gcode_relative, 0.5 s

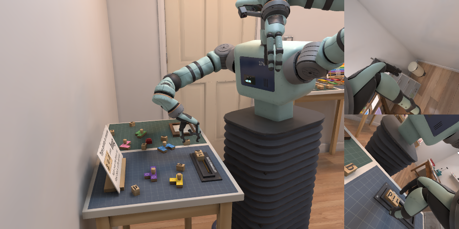R 436 0 81, 6 11 -99, -89 46 0, 26, tips 13 12 104, 13 66 106, 6 36 62. L 435 353 407, 0 1 -100, -64 -77 -1, 81, tips 13 10 103, 18 -89 104, 3 -90 105. Base. Camera 954 801 497, -46 -83 -31, -87 49 -4

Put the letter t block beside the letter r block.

T1 G91 G1 X50.4 Y-114.7 Z1.1 A2.6 B-1.3 C-20.3 S26.1
T2 G91 G1 X0.1 Y-0.7 Z0.2
